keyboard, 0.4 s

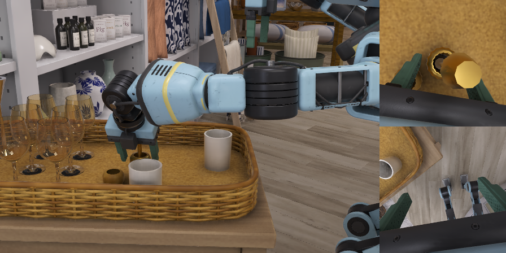R 191 173 1270, 0 100 0, 43 0 90, 110. L -116 418 1005, 9 89 46, 98 0 -19, 68. Camera 483, 0 32 95, 100 -1 0

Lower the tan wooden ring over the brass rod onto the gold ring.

L> a15 r20 s27 k1 q2
